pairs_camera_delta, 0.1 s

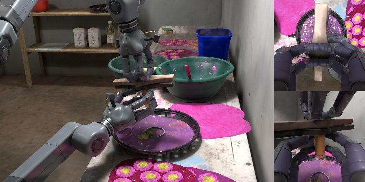R 28 13 1162, 64 -52 57, 72 14 -68, 24, tips 20 -21 175, 22 23 175, -22 23 175, -22 -20 174. L 21 -37 1142, 25 87 42, -30 48 -82, 0, tips 22 6 153, 22 -7 153, -22 -8 152, -22 6 152. Camera 1380, -4 -92 -39

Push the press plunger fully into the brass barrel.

R: position x=-5 y=-27 z=-10 rotation rx=+1.5 ry=+0.5 rz=-1.8 grip=-15 thumb thumb_x=+2 thumb_y=+29 thumb_z=-14 index index_x=+0 index_y=-41 index_z=-21 middle middle_x=+0 middle_y=-40 middle_z=-20 ring ring_x=+0 ring_y=+39 ring_z=-21 | L: position x=+2 y=+22 z=+13 rotation rx=+0.1 ry=-0.3 rz=+0.5 thumb thumb_x=-1 thumb_y=-14 thumb_z=-9 index index_x=+0 index_y=+23 index_z=-14 middle middle_x=+0 middle_y=+23 middle_z=-14 ring ring_x=+0 ring_y=-22 ring_z=-14
